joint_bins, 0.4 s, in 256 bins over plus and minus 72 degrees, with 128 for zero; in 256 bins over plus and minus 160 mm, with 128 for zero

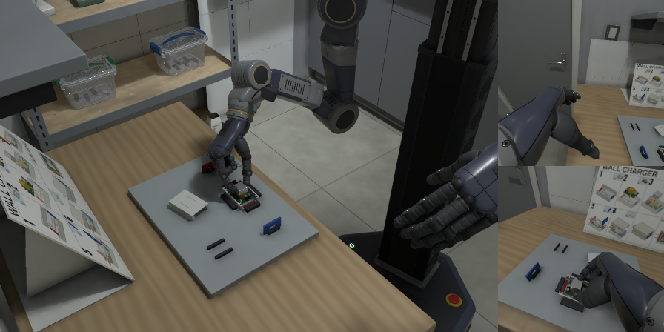R joints 66 2 -43 121 28 -84 11, 435 -224 875, 13 46 -88, 96 -28 0, 7, tips 16 31 124, 15 63 125, 6 44 65, -10 42 57, -22 41 52. L joints 41 56 -25 106 61 -96 45, 516 184 1122, 12 -65 -75, -99 -10 -7, 96, tips 15 12 123, 21 -106 124, 4 -106 125, -13 -107 122, -28 -104 102. Torso joints 551. Base. Camera 1041 339 1605, -58 -51 -64, -64 77 -3

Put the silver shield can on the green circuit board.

128 126 128 127 128 130 126 0 128 128 128 128 128 128 128 128 128 128 128 128 128 128 128 128 128 128 128 128 128 128 255 128 128 128 128 128 128 128 128 128 128 128 128 128 128 128 128 128 128 128
